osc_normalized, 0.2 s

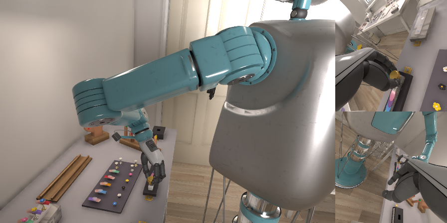R 423 -186 265, 0 0 -100, -51 86 0, 10, tips 15 29 124, 15 65 125, 6 43 74. L 271 262 60, 0 0 -100, 98 19 0, 18, tips 15 -30 124, 24 -63 125, 7 -63 125. Base. Camera -216 610 532, 73 -59 -35, -61 -79 7

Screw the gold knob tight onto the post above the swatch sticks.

[0.000, 0.000, 0.000, 0.000, 0.000, 0.000, 0.79, 0.000, 0.000, 0.000, 0.000, 0.000, 0.000, 0.000, 0.000, 0.000, 0.000, 0.000, 0.000, -0.001, 0.001, -0.250, 0.93, 0.000, 0.000, 0.000, 0.000, 0.000, 0.000, 0.000, 0.000, 0.000, 0.000, 0.000, 0.000]
